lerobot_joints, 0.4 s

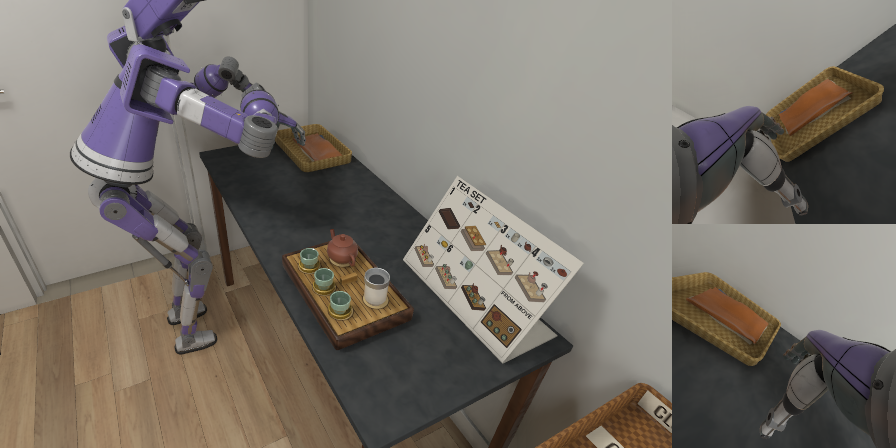R joints 89 49 -78 130 35 -87 78, 458 -119 926, 1 0 -100, 100 -1 1, 96, tips 15 -11 124, 21 102 126, 4 104 125, -13 105 121. L joints 45 36 -23 131 23 -98 39, 458 178 926, 0 1 -100, -100 0 0, 96, tips 15 11 123, 21 -104 125, 4 -104 125, -13 -105 121. Torso joints 440. Base. Camera -65 -1518 1636, 38 72 -59, 89 -45 3
{"right_j1.pos": 88.5, "right_j2.pos": 49.0, "right_j3.pos": -78.4, "right_j4.pos": 129.8, "right_j5.pos": 34.7, "right_j6.pos": -86.6, "right_j7.pos": 78.4, "right_grip.pos": 100, "right_thumb_x.pos": 14.7, "right_thumb_y.pos": -10.5, "right_thumb_z.pos": 123.5, "right_index_x.pos": 21.3, "right_index_y.pos": 101.6, "right_index_z.pos": 125.6, "right_middle_x.pos": 3.8, "right_middle_y.pos": 103.9, "right_middle_z.pos": 125.1, "right_ring_x.pos": -12.9, "right_ring_y.pos": 105.2, "right_ring_z.pos": 121.2, "left_j1.pos": 45.2, "left_j2.pos": 35.5, "left_j3.pos": -23.2, "left_j4.pos": 130.9, "left_j5.pos": 23.4, "left_j6.pos": -98.4, "left_j7.pos": 38.8, "left_grip.pos": 100, "left_thumb_x.pos": 14.6, "left_thumb_y.pos": 10.6, "left_thumb_z.pos": 123.5, "left_index_x.pos": 21.2, "left_index_y.pos": -104.0, "left_index_z.pos": 124.6, "left_middle_x.pos": 3.8, "left_middle_y.pos": -104.5, "left_middle_z.pos": 125.4, "left_ring_x.pos": -12.7, "left_ring_y.pos": -105.2, "left_ring_z.pos": 121.4, "t1.pos": 439.9, "forward.pos": 0.0, "left.pos": 0.0, "turn_left.pos": 0.0}

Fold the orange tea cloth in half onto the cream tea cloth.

{"right_j1.pos": 88.2, "right_j2.pos": 50.3, "right_j3.pos": -78.1, "right_j4.pos": 131.7, "right_j5.pos": 34.8, "right_j6.pos": -87.1, "right_j7.pos": 78.7, "right_grip.pos": 100, "right_thumb_x.pos": 14.8, "right_thumb_y.pos": -10.6, "right_thumb_z.pos": 123.7, "right_index_x.pos": 21.4, "right_index_y.pos": 103.8, "right_index_z.pos": 124.8, "right_middle_x.pos": 3.9, "right_middle_y.pos": 104.1, "right_middle_z.pos": 125.1, "right_ring_x.pos": -12.9, "right_ring_y.pos": 104.5, "right_ring_z.pos": 121.1, "left_j1.pos": 44.5, "left_j2.pos": 35.9, "left_j3.pos": -22.8, "left_j4.pos": 132.3, "left_j5.pos": 23.6, "left_j6.pos": -99.3, "left_j7.pos": 39.3, "left_grip.pos": 100, "left_thumb_x.pos": 14.6, "left_thumb_y.pos": 10.8, "left_thumb_z.pos": 123.6, "left_index_x.pos": 21.1, "left_index_y.pos": -104.0, "left_index_z.pos": 124.5, "left_middle_x.pos": 3.9, "left_middle_y.pos": -104.8, "left_middle_z.pos": 125.3, "left_ring_x.pos": -12.7, "left_ring_y.pos": -105.2, "left_ring_z.pos": 121.4, "t1.pos": 439.9, "forward.pos": 0.1, "left.pos": -0.1, "turn_left.pos": 0.0}
